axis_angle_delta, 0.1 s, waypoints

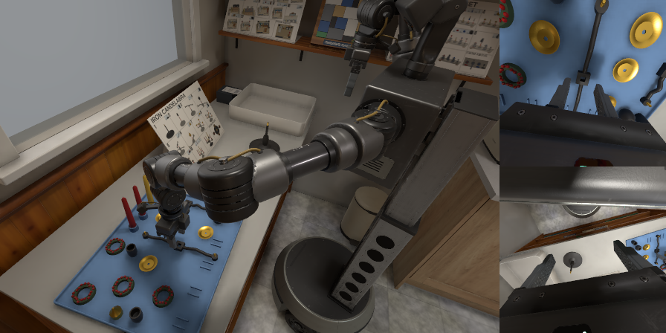R 211 15 462, 0 0 -100, -26 97 0, 110. L 426 602 62, -1 -1 -100, 36 -93 0, 44. Base. Camera 0 866 766, 43 -64 -64, -79 -61 8

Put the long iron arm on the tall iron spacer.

right position: 0.0 0.0 0.0; rotation: -0.31 0.81 -0.49 0.6
left position: 0.0 0.1 -0.2; rotation: 0.85 -0.43 -0.29 0.2
base: 0.0 0.0 0.1
